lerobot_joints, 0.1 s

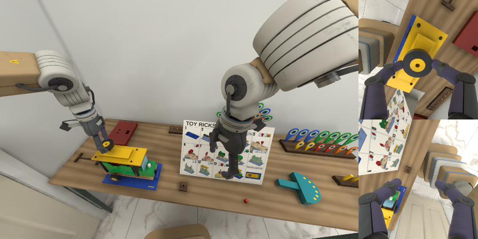R joints 132 21 -99 128 -70 33 16, 273 -148 1095, 0 0 -100, -100 -8 0, 61, tips 0 -39 146, 0 39 147. L joints 117 24 -122 87 -71 25 -14, 445 254 1013, 0 0 -100, 96 27 0, 48, tips 0 31 145, 0 -33 146. Torso joints 537. Base. Head -7 41. Camera 103 -10 1415, 75 -9 -66, -12 -99 0
{"right_j1.pos": 131.8, "right_j2.pos": 20.6, "right_j3.pos": -98.9, "right_j4.pos": 128.2, "right_j5.pos": -69.6, "right_j6.pos": 33.3, "right_j7.pos": 15.7, "right_grip.pos": 49, "right_thumb_x.pos": 0.0, "right_thumb_y.pos": -39.1, "right_thumb_z.pos": 146.0, "right_index_x.pos": 0.0, "right_index_y.pos": 38.7, "right_index_z.pos": 146.7, "left_j1.pos": 117.3, "left_j2.pos": 24.0, "left_j3.pos": -121.6, "left_j4.pos": 87.3, "left_j5.pos": -70.9, "left_j6.pos": 24.6, "left_j7.pos": -13.8, "left_grip.pos": 38, "left_thumb_x.pos": 0.0, "left_thumb_y.pos": 31.4, "left_thumb_z.pos": 145.1, "left_index_x.pos": 0.0, "left_index_y.pos": -32.9, "left_index_z.pos": 145.9, "t1.pos": 537.1, "forward.pos": 0.0, "left.pos": 0.0, "turn_left.pos": 0.0, "pan.pos": -7.2, "tilt.pos": 41.0}

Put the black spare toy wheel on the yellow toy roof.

{"right_j1.pos": 131.7, "right_j2.pos": 20.6, "right_j3.pos": -98.9, "right_j4.pos": 128.2, "right_j5.pos": -69.7, "right_j6.pos": 33.3, "right_j7.pos": 15.7, "right_grip.pos": 49, "right_thumb_x.pos": 0.0, "right_thumb_y.pos": -39.2, "right_thumb_z.pos": 146.3, "right_index_x.pos": 0.0, "right_index_y.pos": 38.9, "right_index_z.pos": 147.0, "left_j1.pos": 117.0, "left_j2.pos": 24.1, "left_j3.pos": -121.7, "left_j4.pos": 87.1, "left_j5.pos": -70.7, "left_j6.pos": 24.3, "left_j7.pos": -14.0, "left_grip.pos": 26, "left_thumb_x.pos": 0.0, "left_thumb_y.pos": -3.3, "left_thumb_z.pos": 131.2, "left_index_x.pos": 0.0, "left_index_y.pos": 17.9, "left_index_z.pos": 120.9, "t1.pos": 537.1, "forward.pos": 0.0, "left.pos": 0.0, "turn_left.pos": 0.0, "pan.pos": -7.3, "tilt.pos": 41.0}
